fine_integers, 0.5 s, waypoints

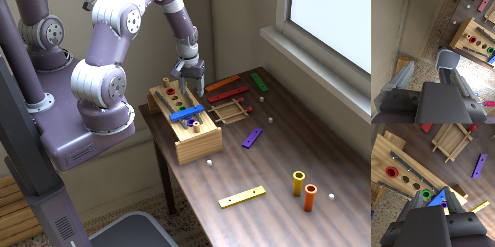R 441 -12 906, 1 1 -100, 56 -83 0, 56. L 345 313 1063, 0 0 -100, 0 -100 0, 94. Base. Camera -196 -965 1743, 40 64 -65, 80 -60 -10
44137,-1182,90563,-29989,-9126,-148,5603,34529,31284,106305,31392,0,7,9400,0,0,0

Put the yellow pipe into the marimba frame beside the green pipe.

46094,-21435,89882,-29664,-10442,-55,5603,34525,31214,106330,31405,2,5,9400,-12,-2,-1
